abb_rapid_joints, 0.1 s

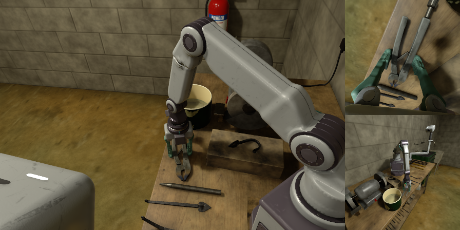R joints -10 64 101 0 15 -142, 409 74 16, 0 0 -100, -47 -88 0, 49. Camera -63 363 698, 64 -37 -68, -55 -83 -6
MoveAbsJ [-10.2,63.6,101.4,0.2,15.1,-141.8], vmax, fine, tool0;
g_MoveTo 49.0;

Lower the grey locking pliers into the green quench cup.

MoveAbsJ [-10.3,61.9,101.9,0.0,16.7,-141.6], vmax, fine, tool0;
g_MoveTo 39.4;
